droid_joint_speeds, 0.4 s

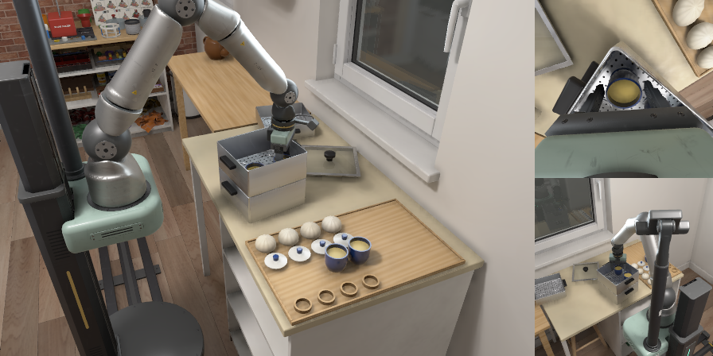R joints 8 29 8 113 -6 39 40, 510 -16 137, 0 0 -100, -61 -80 0, 72. Torso joints 494. Base. Camera 52 -1066 837, 30 78 -55, 93 -37 -1

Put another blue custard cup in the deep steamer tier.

[0.16, -0.30, 0.10, -0.15, 0.04, 0.45, -0.11, 0.35, 0.000, 0.000, 0.000, 0.000]
